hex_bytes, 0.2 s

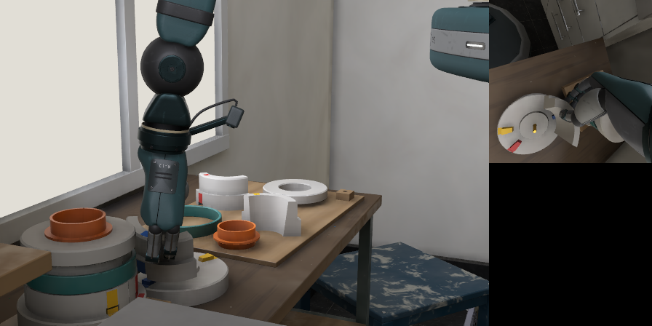R -105 303 856, -12 80 59, -7 59 -81, 13, tips 16 33 124, 21 61 125, 4 60 124. Base. Camera 404, 0 22 97, 100 0 0

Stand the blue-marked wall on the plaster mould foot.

7FF7D888781F7F57BCFFF800800800800800800800800800800800800
